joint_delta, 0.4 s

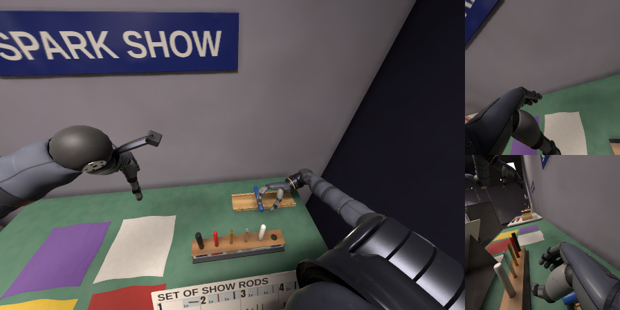R joints -1 51 -3 70 123 -85 -50, 378 -365 937, -34 72 -61, 80 56 21, 39, tips 15 20 125, 21 74 126, 4 74 125, -13 74 122, -28 76 109. L joints 89 28 -76 113 57 -98 79, 518 48 1204, 0 0 -100, -100 0 0, 96, tips 15 12 123, 21 -106 124, 4 -106 125, -13 -107 122, -28 -104 102. Torso joints 829. Base. Head -30 40. Camera 124 -43 1550, 66 -39 -64, -50 -86 0

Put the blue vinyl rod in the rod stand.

R543526484539422522446501t500500500i500500500m500500500r500500500l500500500 B500500500
